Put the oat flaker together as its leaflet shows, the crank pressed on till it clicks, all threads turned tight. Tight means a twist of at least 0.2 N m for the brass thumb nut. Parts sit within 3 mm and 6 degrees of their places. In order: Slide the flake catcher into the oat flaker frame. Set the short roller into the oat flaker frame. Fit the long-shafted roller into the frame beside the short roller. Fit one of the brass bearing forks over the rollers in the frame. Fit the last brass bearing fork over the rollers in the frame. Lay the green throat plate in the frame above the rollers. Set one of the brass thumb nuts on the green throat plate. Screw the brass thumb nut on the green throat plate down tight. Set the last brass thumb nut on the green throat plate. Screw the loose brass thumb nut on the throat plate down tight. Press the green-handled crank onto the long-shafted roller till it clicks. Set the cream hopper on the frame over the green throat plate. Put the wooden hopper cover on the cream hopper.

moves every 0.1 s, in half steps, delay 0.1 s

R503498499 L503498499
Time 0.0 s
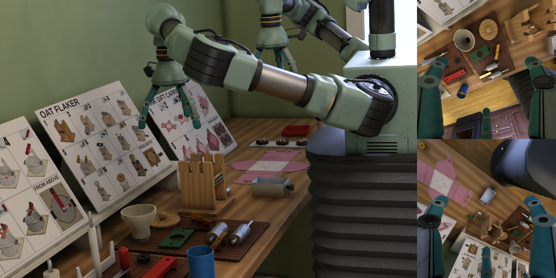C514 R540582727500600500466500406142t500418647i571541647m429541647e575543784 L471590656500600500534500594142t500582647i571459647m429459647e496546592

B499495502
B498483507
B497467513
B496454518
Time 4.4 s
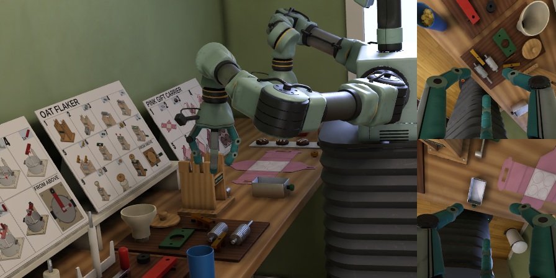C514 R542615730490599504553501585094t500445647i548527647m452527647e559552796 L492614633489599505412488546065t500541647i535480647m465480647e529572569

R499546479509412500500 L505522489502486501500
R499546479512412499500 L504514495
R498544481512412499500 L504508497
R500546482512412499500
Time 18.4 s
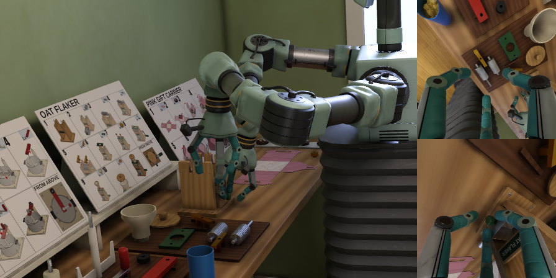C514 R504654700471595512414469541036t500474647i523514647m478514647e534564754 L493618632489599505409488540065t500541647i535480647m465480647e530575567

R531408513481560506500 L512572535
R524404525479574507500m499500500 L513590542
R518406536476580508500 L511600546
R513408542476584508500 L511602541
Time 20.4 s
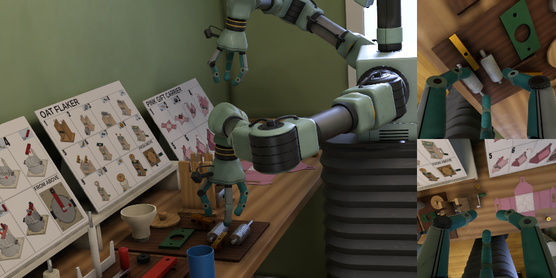C514 R506581750476596510591519537042t500471647i525515647m475515647e567537795 L496649643489599505409488540065t500541647i535480647m465480647e524590573

R489428590479586507500
R488434588480584510500
R489440586480584508500
R490448580480584508500
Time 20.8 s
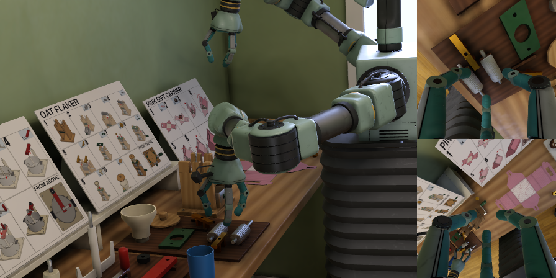C514 R503568767476597510595525480042t500471647i525515647m475515647e574534798 L496649643489599505409488540065t500541647i535480647m465480647e524590573

R492452576479586507500
R492460572480586508500
R492466567480586508500
R493476561481586506500
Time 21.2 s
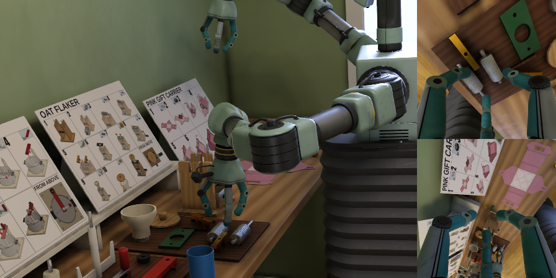C514 R502561778477597509576524440042t500471647i525515647m475515647e575532797 L496649643489599505409488540065t500541647i535480647m465480647e524590573

R493484556481584506500
R493498550483576507500
R494512544486566506500
R497522534489548504500
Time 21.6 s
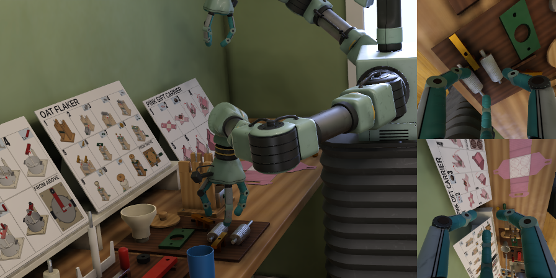C514 R500558788478597509538517409042t500471647i525515647m475515647e575532797 L496649643489599505409488540065t500541647i535480647m465480647e524590573

R498524526495530502500
R501516516497514501500
hold
hold
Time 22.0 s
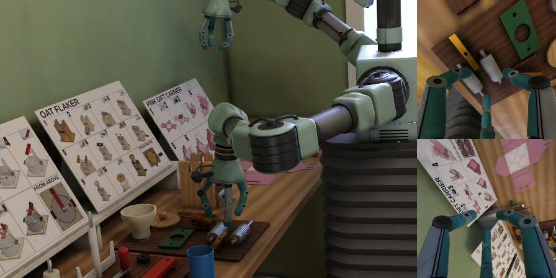C514 R499562793479597510516513402042t500471647i525515647m475515647e574535800 L496649643489599505409488540065t500541647i535480647m465480647e524590573

hold
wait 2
R503500499
L500498500
R504498497
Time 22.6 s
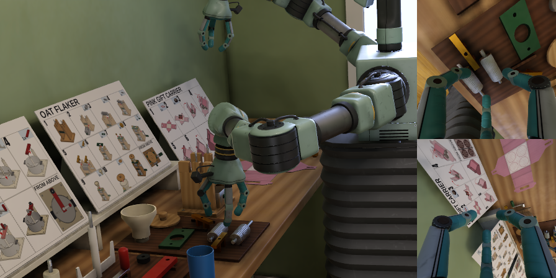C514 R499562793479597510516513402042t500471647i525515647m475515647e574536800 L496649643489599505409488540065t500541647i535480647m465480647e524590573

hold
hold
R503498499
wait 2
L503504499
L500514500500498500500
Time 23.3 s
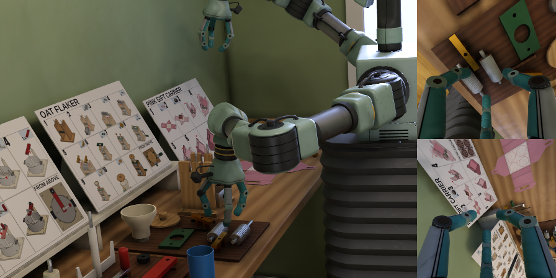C514 R499562793479597510516513402042t500471647i525515647m475515647e574536800 L495649643489599505409488540065t500541647i535480647m465480647e524590573

L498530499
L496542500t500499500i499500500m501500500
L493548501
L495546502
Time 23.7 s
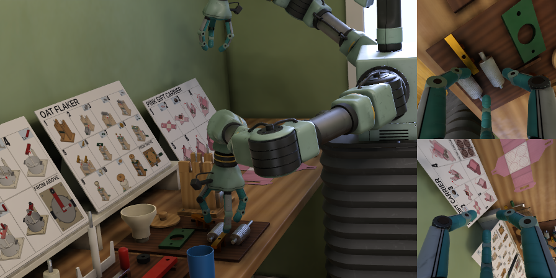C514 R499562793479597510516513402042t500471647i525515647m475515647e574536800 L495654643489599505409488539065t500541647i535480647m465480647e524592574

L497536501i502500501
L498528499t500496500i499502501m503502500
Lt500495500m504503500
Lt500495500i496502500m504503500
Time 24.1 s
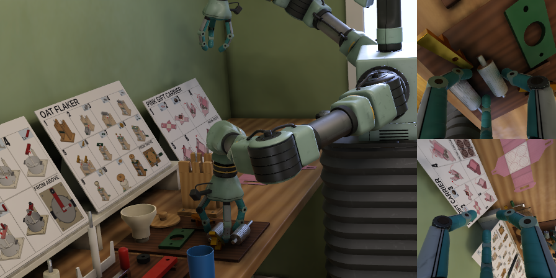C514 R499562793479597510516513402042t500471647i525515647m475515647e574536800 L494660644489599505409488539059t500538647i531482646m467481647e524595574

Lt500495500i497502500m504503500
Lt500501500i497502500m504502500
Lt500501500i497502500m504502500
Li497502501m504502500
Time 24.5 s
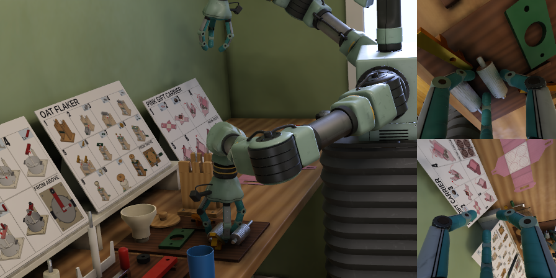C514 R499562793479597510516513402042t500471647i525515647m475515647e574536800 L494661643489599505409488539051t500537647i527484646m472484647e524595574

Li497502501m504502500
Li497502500m504502500
Li495503500m504502500
Li495503500m504502500
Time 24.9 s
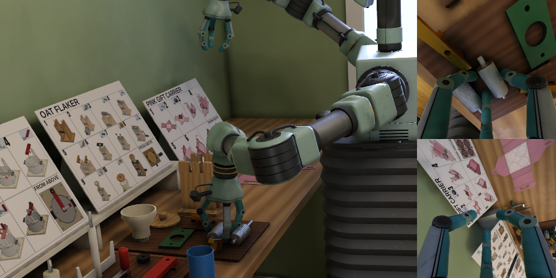C514 R499562793479597510516513402042t500471647i525515647m475515647e574536800 L494661643489599505409488539045t500537647i523486647m476486647e524595574

Lm504503500
Li495503500m504503500
Li495503500m504503500
Li495503500m504502500
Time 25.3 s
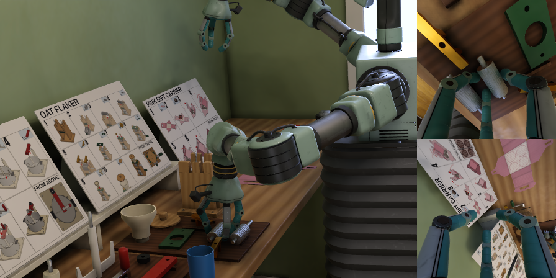C514 R499562793479597510516513402042t500471647i525515647m475515647e574536800 L494661643489599505409488539036t500537647i517490647m481489647e524595574

Li495503500m504502500
Li495503500m504502500
Li495503500m504502500
Li500501500m505502500
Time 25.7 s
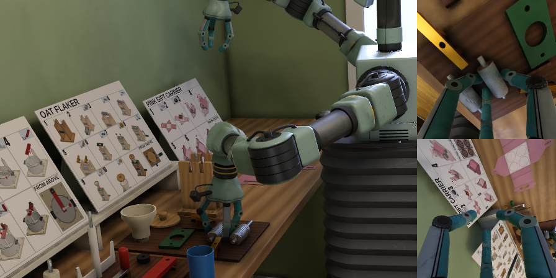C514 R499562793479597510516513402042t500471647i525515647m475515647e574536800 L494661643489599505409488539031t500537647i513492647m485491647e524595574

Li501500499m505503500
L502498501m505503500
Lm505504500
Lm505504499
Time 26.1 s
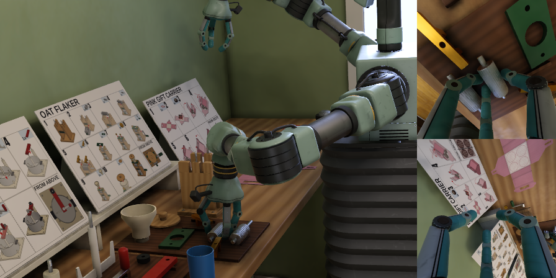C514 R499562793479597510516513402042t500471647i525515647m475515647e574536800 L494661643489599505409488539027t500538647i513492647m490493648e524595574

Lm506505499
Lt500496499i497502499m505505497
Lt500490497i490506494m511508492
Lt500484495i483510490m517512487
